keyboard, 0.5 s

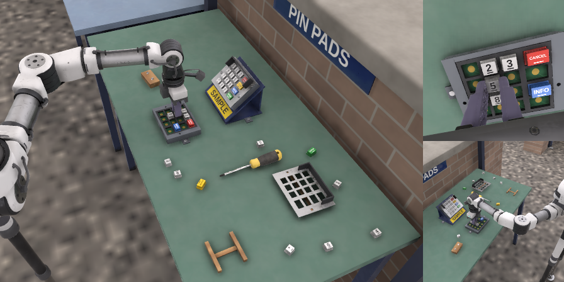R -108 873 947, 1 100 0, 40 0 -92, 17. Base. Camera 913, 1 73 68, 100 -1 0

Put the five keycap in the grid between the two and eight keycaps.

> f1 z17
